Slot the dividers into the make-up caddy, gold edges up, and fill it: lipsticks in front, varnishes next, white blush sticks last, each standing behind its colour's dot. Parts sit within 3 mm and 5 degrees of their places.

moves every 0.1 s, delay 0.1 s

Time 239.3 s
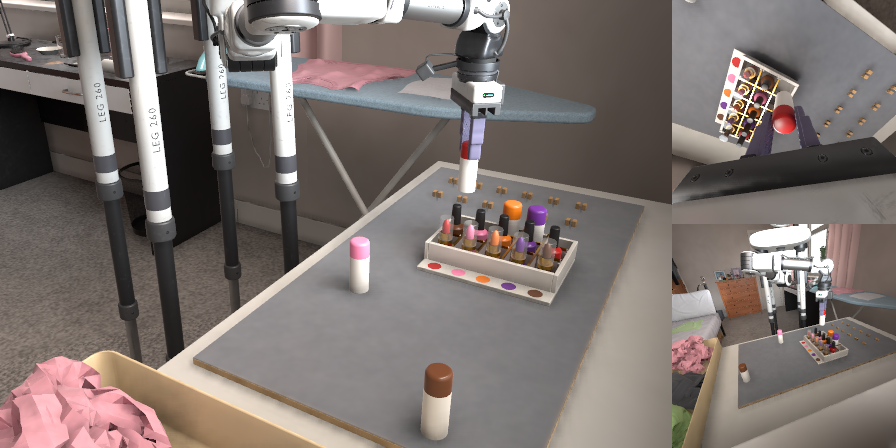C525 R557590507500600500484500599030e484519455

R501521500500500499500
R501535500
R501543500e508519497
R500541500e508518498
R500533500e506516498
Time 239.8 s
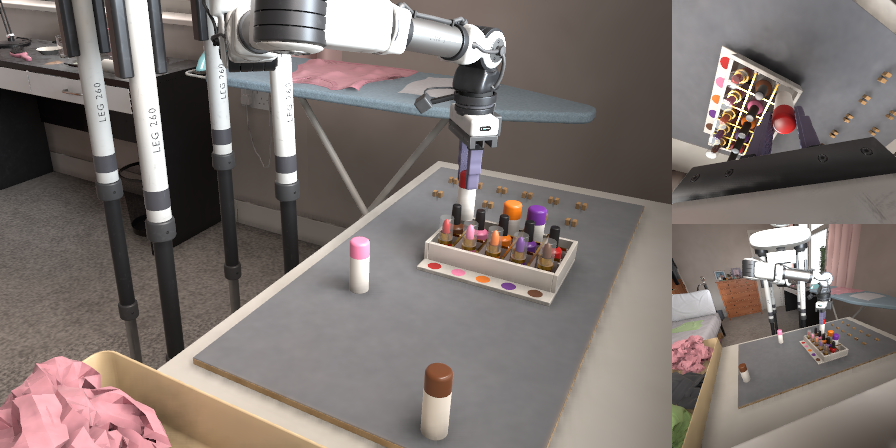C525 R557606507500600500484501599030e486526454

R500520500e504511499
R500510500500500500510e501505499
Re501502500
hold
hold
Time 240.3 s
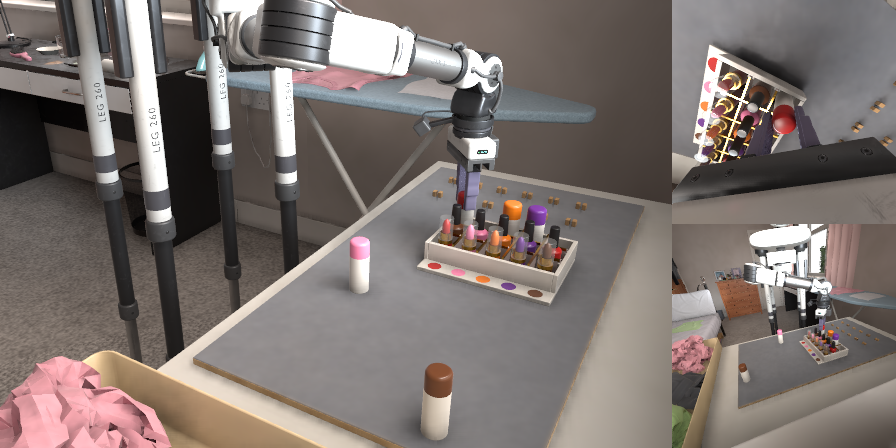C525 R557613507501600500484501599030e488531454

hold
hold
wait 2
R500489500
R499477500
R495468497e487482500
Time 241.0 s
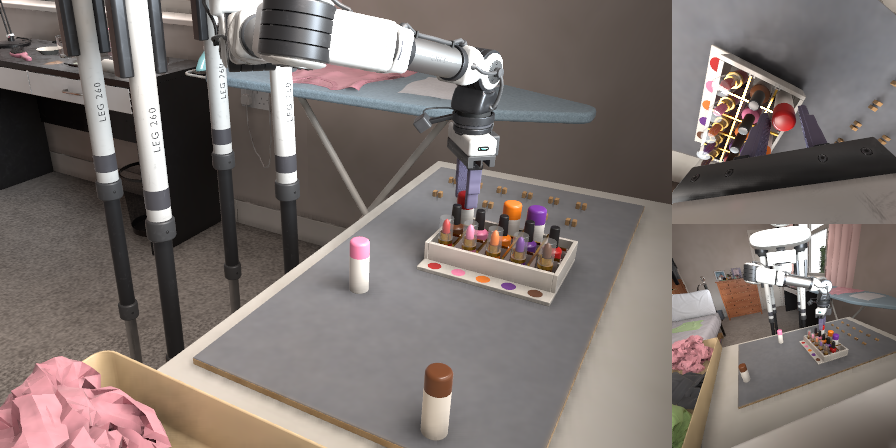C525 R557610507501600500484500599040e488530454

R490466492500500500511e481480500
R479475481e465485496
R467487471e452492494
R461496466e444498494
R460499466e442500497
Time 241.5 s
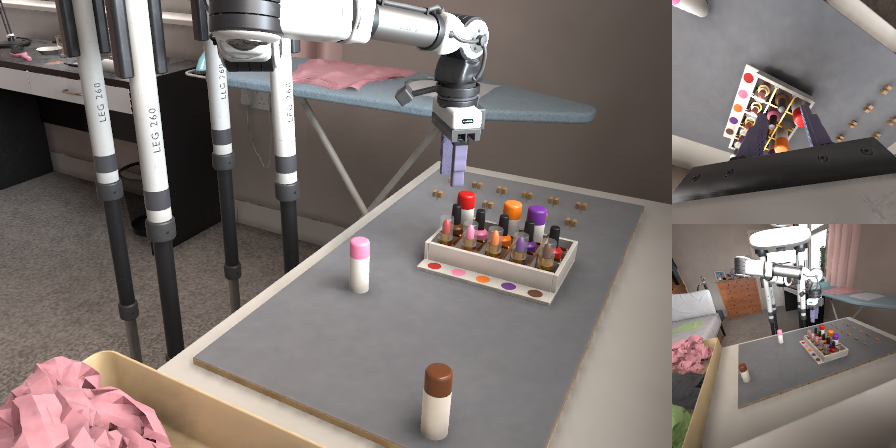C525 R546598497501600499484501599051e473523452

R460500466e442501501
R460500466e443502505
R460500466e446502509
R460501466e447501513
R460502466500500501500
